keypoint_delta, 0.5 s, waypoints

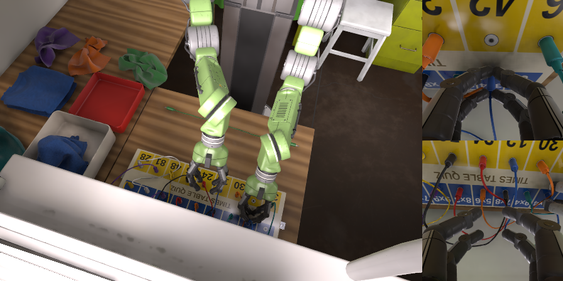R 3 777 281, -10 88 -46, 98 0 -20, 26, tips 18 -21 146, 18 21 146, -18 21 146, -18 -21 146. L 144 875 216, -16 84 -52, 95 0 -30, 0, tips 18 6 147, 18 -6 147, -18 -12 146, -18 6 146. Base. Camera 942, 2 88 48, 100 -2 0

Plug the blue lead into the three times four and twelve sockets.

R500501498495500501504500499t500501500m500500500r500500500 L499494496502504508502504508t500495498i500507497m500507498r500494498 B500500500
